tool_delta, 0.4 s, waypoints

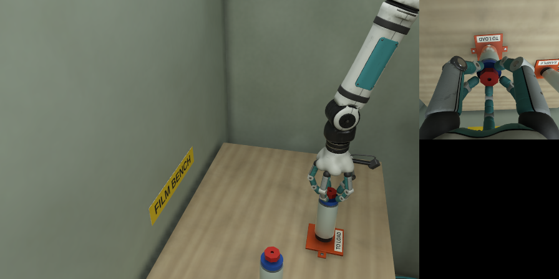R 311 681 821, -1 100 0, -97 0 -24, 44, tips 0 -30 146, 29 -9 146, 18 24 147, -18 24 147, -28 -9 146. Base. Camera 1675, -3 51 86, 100 6 0

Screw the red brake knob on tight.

R500500501500500401499i500500500m500501499r500500500l499500500 B500500500
